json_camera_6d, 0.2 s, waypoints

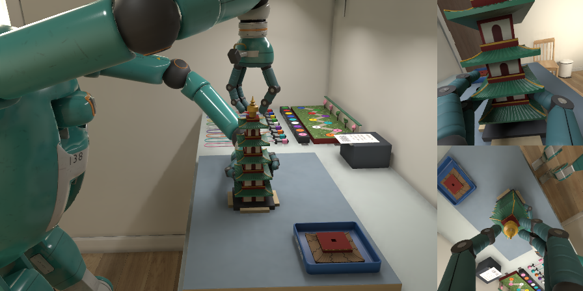R 76 -87 802, 4 93 36, -84 -17 52, 29, tips 0 -23 146, 12 23 147, -12 22 147. L 79 71 869, 2 39 -92, -97 23 8, 56, tips 0 29 146, 12 -58 147, -12 -29 148. Base. Camera 464, -3 -93 -36
{"right": {"position": [0.076, -0.087, 0.802], "rotation": [-0.547, 0.317, -0.775, -0.837, -0.167, 0.522], "gripper": 0.029, "thumb": [0.000, -0.023, 0.146], "index": [0.012, 0.023, 0.147], "middle": [-0.012, 0.022, 0.147]}, "left": {"position": [0.079, 0.071, 0.869], "rotation": [-0.245, -0.890, -0.384, -0.969, 0.232, 0.082], "gripper": 0.056, "thumb": [0.000, 0.029, 0.146], "index": [0.012, -0.058, 0.147], "middle": [-0.012, -0.029, 0.148]}, "base": [0.000, 0.000, 0.000]}

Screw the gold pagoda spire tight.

{"right": {"position": [0.077, -0.088, 0.803], "rotation": [-0.090, 0.360, -0.928, -0.995, 0.002, 0.097], "gripper": 0.029, "thumb": [0.000, -0.023, 0.146], "index": [0.012, 0.022, 0.146], "middle": [-0.012, 0.022, 0.147]}, "left": {"position": [0.079, 0.071, 0.869], "rotation": [-0.245, -0.890, -0.384, -0.969, 0.232, 0.082], "gripper": 0.040, "thumb": [0.000, 0.016, 0.142], "index": [0.012, -0.059, 0.147], "middle": [-0.012, -0.007, 0.142]}, "base": [0.000, 0.000, 0.000]}
